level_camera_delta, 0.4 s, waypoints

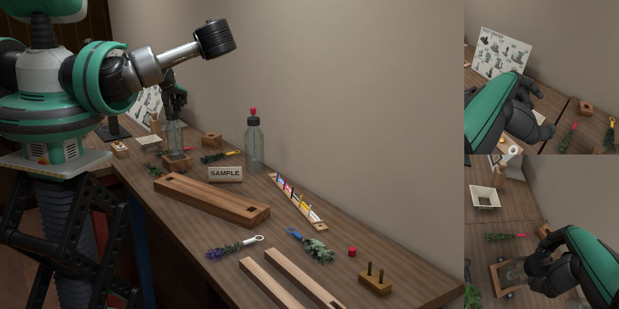R -240 513 1671, -1 100 -1, 29 1 96, 39, tips 15 18 124, 24 72 126, 6 72 125, -10 41 61, -21 40 55. L -439 419 1805, 71 70 -4, -16 11 -98, 32, tips 15 -14 124, 15 -79 126, 7 -43 74, -10 -40 66, -21 -39 59. Base. Camera 724, -2 38 93, 100 4 0

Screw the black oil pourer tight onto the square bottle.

R499500501499561499486t502505499i500499499m500499500r500499501l500500500 L499500501500500500499t500500500i500499500m500500500r500499499l500500500 B500501500
